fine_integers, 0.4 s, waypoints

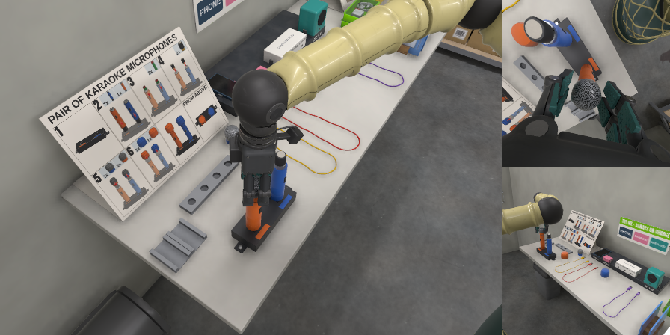R 632 190 191, 1 2 -100, -83 55 0, 54. Base. Camera 287 469 815, 49 -38 -79, -61 -79 1
63248,18996,19141,-14746,27543,146,5371,0,0,0

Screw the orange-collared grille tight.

63277,18992,19132,-17344,25954,46,5372,-4,0,-3
